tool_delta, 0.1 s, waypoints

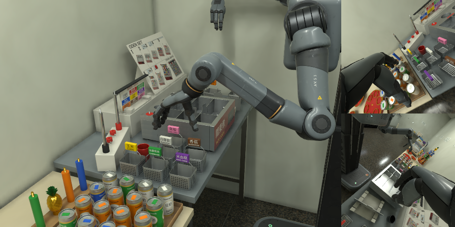R 234 281 1694, 1 100 0, -31 1 -95, 20, tips 17 29 124, 25 65 125, 6 65 124, -13 40 67. L -1 453 937, 0 100 0, 91 0 -42, 96, tips 17 13 122, 29 -106 123, 6 -107 125, -18 -107 121. Base. Camera 741, -2 40 91, 100 5 0

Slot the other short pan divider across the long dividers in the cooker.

R500500514500500500497t500503500i500497500m500500500r500500500 L500500500t500500500i500500500m500500500r500500500 B500500499
